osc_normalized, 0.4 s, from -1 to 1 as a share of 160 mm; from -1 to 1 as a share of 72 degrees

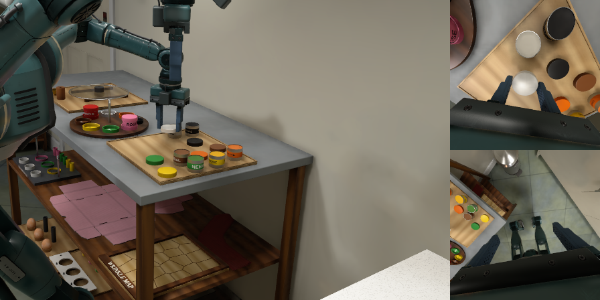R 413 -55 1168, 0 0 -100, 0 -100 0, 110. L 397 451 885, 0 0 -100, 92 -38 0, 51. Base. Camera 416 -1039 1368, 10 93 -35, 99 -8 6

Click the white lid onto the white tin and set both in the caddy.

[0.000, 0.000, 0.000, 0.000, 0.000, 0.000, -1.00, 0.092, 0.335, 0.123, 0.000, 0.000, 0.000, 0.28, 0.000, 0.000, 0.000]
